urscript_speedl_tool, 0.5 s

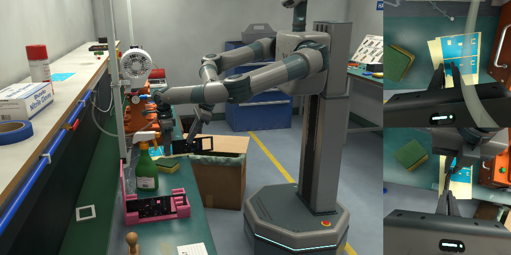R -29 567 1444, -44 90 5, -16 -14 98, 5. L -132 618 1437, 1 100 3, -26 -3 97, 24. Base. Camera 632, -1 33 94, 100 3 0

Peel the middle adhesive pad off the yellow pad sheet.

speedl(in_tool([0.006, 0.007, -0.004, -0.08, 0.00, -0.03]), a=5) # right
rq_move(255) # right
speedl(in_tool([0.001, 0.000, 0.001, 0.00, 0.00, 0.00]), a=5) # left
rq_move(208) # left
set_base([0.000, 0.000, 0.002])
